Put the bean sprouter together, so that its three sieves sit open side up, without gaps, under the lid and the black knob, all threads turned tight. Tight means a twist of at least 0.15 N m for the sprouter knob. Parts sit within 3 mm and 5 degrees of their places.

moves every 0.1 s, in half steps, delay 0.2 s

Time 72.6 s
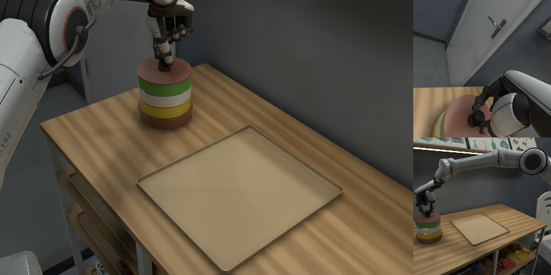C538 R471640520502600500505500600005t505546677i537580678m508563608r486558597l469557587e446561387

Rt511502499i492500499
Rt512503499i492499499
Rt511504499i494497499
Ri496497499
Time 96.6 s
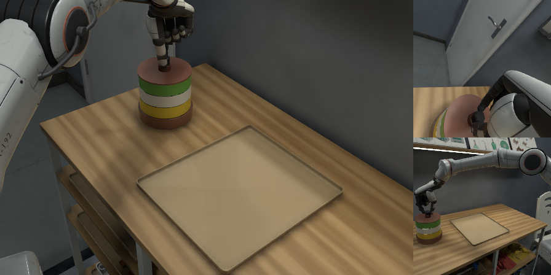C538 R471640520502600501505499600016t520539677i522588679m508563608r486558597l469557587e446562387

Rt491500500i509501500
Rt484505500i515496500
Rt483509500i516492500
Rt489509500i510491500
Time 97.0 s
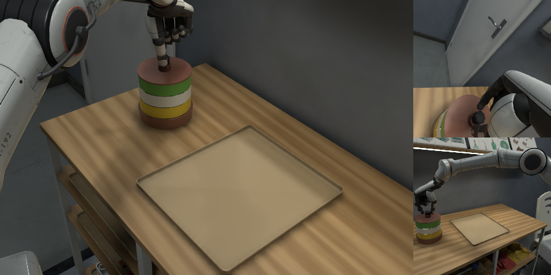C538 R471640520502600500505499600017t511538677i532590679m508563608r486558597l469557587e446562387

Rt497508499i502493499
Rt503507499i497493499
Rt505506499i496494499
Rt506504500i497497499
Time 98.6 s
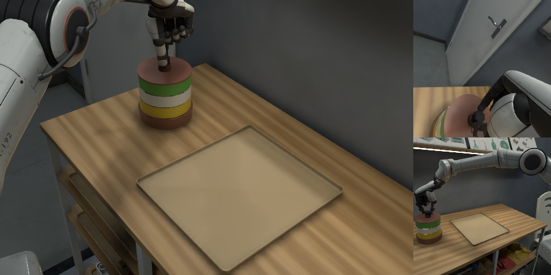C538 R471641520502600500505499600016t520539677i522588678m508563608r486558597l469557587e446562387

Rt486503500i513499500
Rt482508500i516493500
Rt485510500i513491500
Rt494509500i505492500
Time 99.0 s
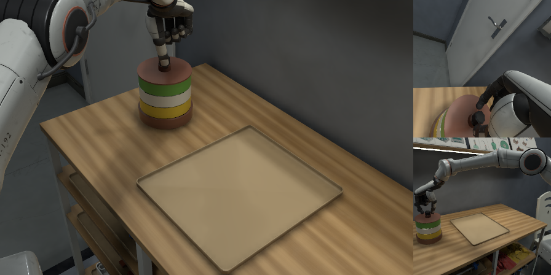C538 R471640520502600500505499600015t507539677i536588679m508563608r486558597l469557587e446562387

Rt502508500i499493499
Rt506507500i496493499
Rt506504500i496496499
Rt506503500
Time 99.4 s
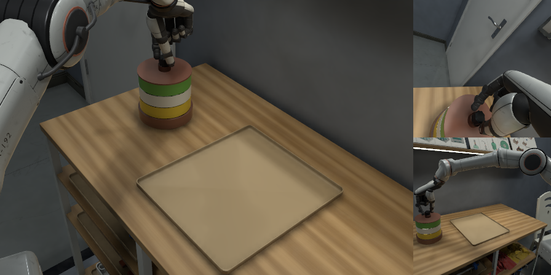C538 R472641520502600500505499600001t502548677i539578678m508563608r486558597l469557587e446562387

Rt507502499i497500499
Rt508501499i495501499
Rt510500499i493501499
Rt511501499i492501499
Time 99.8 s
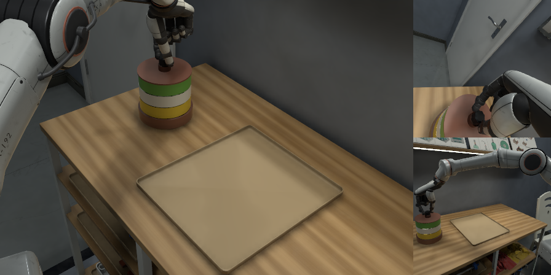C538 R472641520502600500505499600005t505546677i536581678m508563608r486558597l469557587e446562387

Rt512502499i492499499
Rt511503499i493498499
R497496497t510504499i495497499
Rt506500500i496501500
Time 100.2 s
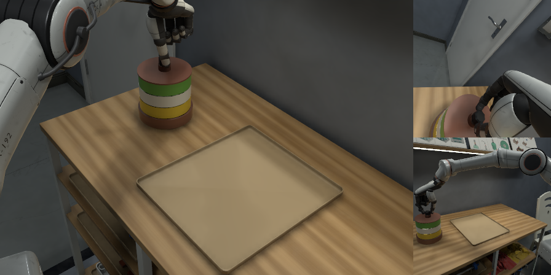C538 R472641520502600500505499600013t514541677i526586678m508563608r486558597l469557587e446562387

Rt504497500i498504500
Rt502496500i499505500
Rt497497500i503504500
Rt489501500i510500500
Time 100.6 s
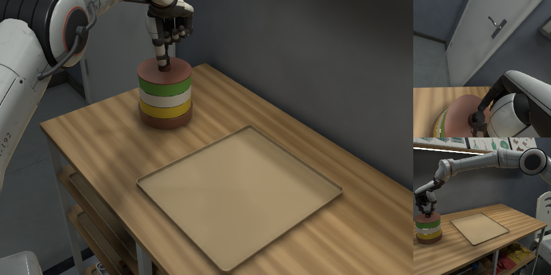C538 R471641520502600501505499600018t521537677i522589678m508563609r486558597l469557587e446562387

Rt483506500i516495500
Rt484510500i516491500
Rt491509500i509492500
Rt499508500i501493499
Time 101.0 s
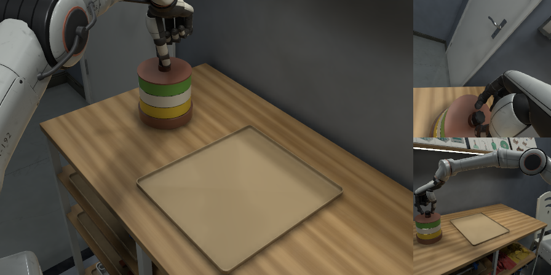C538 R471641520502600500505499600012t504542677i539586679m508563608r486558597l469557587e446562387

Rt504507500i496493499
Rt505506500i495494499
Rt505504500i497497500
Rt505503499i497499499
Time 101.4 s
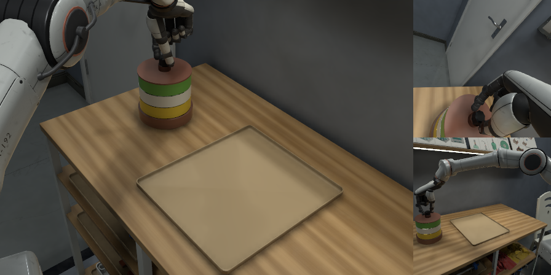C538 R471641520502600500505499600002t502548677i539578678m508563608r486558597l469557587e446562387

Rt507502500i497500499
Rt508501500i496500499
Rt509501499i495500499
Rt509501499i494500499
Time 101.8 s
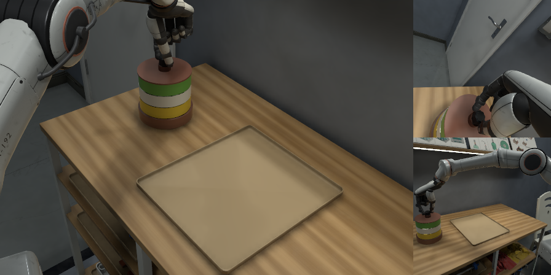C538 R471641520502600500505499600005t504546677i536580678m508563608r486558597l469557587e446562387

Rt509502499i494499499
Rt508503499i495498499
Rt507504499
Rt503499500i499503500
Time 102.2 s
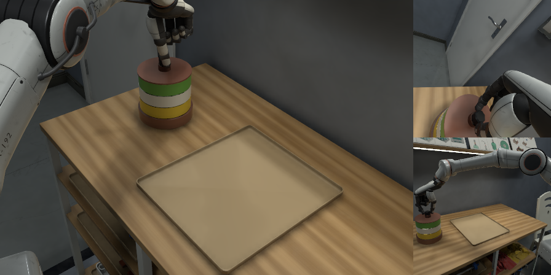C538 R471641520502600500505499600012t512541677i528585679m508563608r486558597l469557587e446562387

Rt501496500i501505500
Rt499497500i502504500
Rt495500500i506501500
Rt490504500i510496500
